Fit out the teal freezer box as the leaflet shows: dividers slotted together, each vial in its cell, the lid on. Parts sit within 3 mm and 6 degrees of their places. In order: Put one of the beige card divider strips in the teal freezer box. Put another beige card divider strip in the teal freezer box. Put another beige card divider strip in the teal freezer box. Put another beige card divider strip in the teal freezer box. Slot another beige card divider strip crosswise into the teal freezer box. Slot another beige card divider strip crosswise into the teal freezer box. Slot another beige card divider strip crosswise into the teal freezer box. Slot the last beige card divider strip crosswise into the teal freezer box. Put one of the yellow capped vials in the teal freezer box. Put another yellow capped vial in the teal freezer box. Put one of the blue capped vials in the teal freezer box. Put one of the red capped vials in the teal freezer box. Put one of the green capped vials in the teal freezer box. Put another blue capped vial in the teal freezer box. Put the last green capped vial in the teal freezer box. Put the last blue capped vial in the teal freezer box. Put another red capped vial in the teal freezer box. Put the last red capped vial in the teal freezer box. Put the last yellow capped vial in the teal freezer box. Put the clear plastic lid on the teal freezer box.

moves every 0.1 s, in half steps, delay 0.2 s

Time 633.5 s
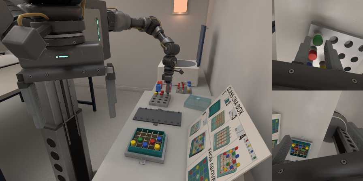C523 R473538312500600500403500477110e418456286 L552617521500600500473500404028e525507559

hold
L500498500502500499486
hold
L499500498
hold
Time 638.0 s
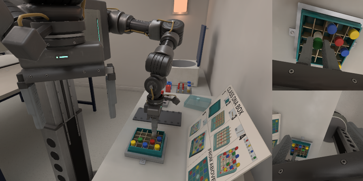C523 R473538312500600500403500477110e418457287 L516611401500600500473500404019e539512449

L500528500
hold
L501504502
hold
hold
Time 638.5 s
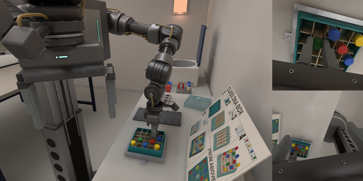C523 R472538312500600500403500477110e418456287 L516617401500600500473500404019e538518449

L501504502500500500510
L499504503500500500509
hold
hold
hold
hold
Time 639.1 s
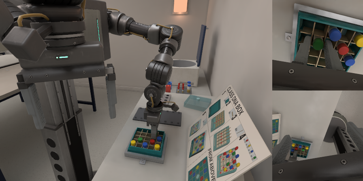C523 R473538312500600500403500477110e418457287 L516618401500600500473500404028e538518449

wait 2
L501478502
L503460507
L506462534
L508482570
L514496605e537488584
L519502629
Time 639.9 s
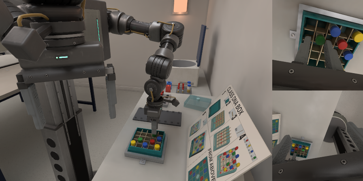C523 R472538312500600500403500477110e418457286 L517612406501600500473500404028e542514456

L521502637
L519502637
L518502636
L517502634
L518502636503500501500e500488634
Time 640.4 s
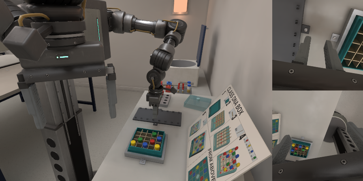C523 R473538312500600500403500477110e418456286 L521612435501600499473500404028e549513480

L518502636e490486641
L518502636e476488649
L519504637e461488655
L520502635e442496661
L518502636e425498662
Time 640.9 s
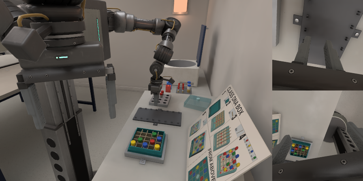C523 R473538312500600500403500477110e418456286 L526613473500600500473500404028e546510524

L516502636e414492647
L519502637e411478629
L520502635
L518502625
L513502599
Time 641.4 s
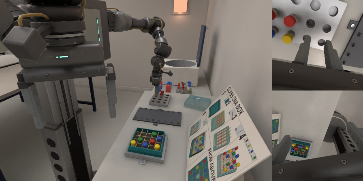C523 R473538312500600500403500477110e418456286 L530613505500600500473500404028e529508555

L509500568
L505500533
hold
hold
hold
